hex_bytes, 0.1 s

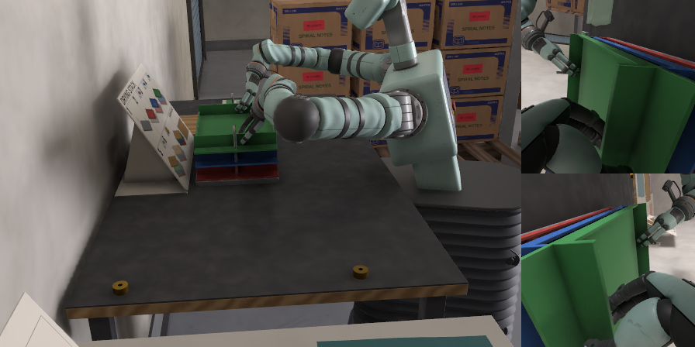R -82 505 1723, -58 81 -3, 5 0 -100, 26, tips 13 20 104, 18 59 106, 3 59 105. L -63 505 1430, -58 81 -2, 4 1 -100, 26, tips 13 -20 105, 18 -59 105, 3 -59 105. Base. Camera 1444, -1 39 92, 100 3 0

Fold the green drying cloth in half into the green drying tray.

7FF7FF7E7800800800A898008008008008008008008008008007FD7E7800800800A8D80580E7FB800800800800800800800800800
